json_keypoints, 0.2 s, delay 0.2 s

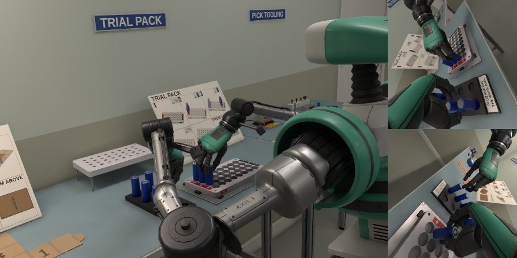R 509 68 81, 32 2 -95, 0 100 2, 19, tips 16 31 124, 24 65 125, 6 65 125, -10 43 56, -22 42 51. L 485 260 104, 29 12 -95, -38 93 0, 32, tips 15 -23 124, 24 -70 125, 6 -70 125, -10 -40 66, -21 -39 59. Base. Camera -276 846 529, 71 -65 -27, -69 -72 -6
{"right": {"points": [470.5, 65.8, 194.2, 509.4, 49.0, 80.2, 509.3, 87.7, 81.1], "thumb": [15.7, 31.0, 123.8], "index": [23.8, 64.6, 125.1], "middle": [5.6, 64.7, 125.3], "ring": [-10.5, 42.9, 55.9], "little": [-22.1, 41.9, 50.7]}, "left": {"points": [450.5, 246.0, 218.1, 475.3, 283.8, 104.0, 494.9, 236.0, 104.1], "thumb": [14.8, -23.4, 124.0], "index": [23.6, -70.1, 125.4], "middle": [6.4, -70.1, 125.0], "ring": [-10.1, -40.1, 66.1], "little": [-21.3, -38.9, 59.4]}, "base": [0.0, 0.0, 0.000]}

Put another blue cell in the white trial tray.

{"right": {"points": [471.1, 65.8, 190.9, 509.9, 56.2, 77.1, 509.9, 80.4, 77.6], "thumb": [17.2, 47.3, 118.3], "index": [22.5, 56.2, 122.6], "middle": [5.5, 56.9, 122.5], "ring": [-10.2, 42.8, 55.7], "little": [-21.6, 41.5, 51.0]}, "left": {"points": [450.2, 245.9, 218.4, 475.2, 283.5, 104.3, 494.8, 235.7, 104.5], "thumb": [14.9, -23.8, 124.1], "middle": [6.4, -69.5, 125.0], "ring": [-10.1, -40.2, 66.0], "little": [-21.3, -39.1, 58.8]}, "base": [-0.2, 0.0, 0.000]}
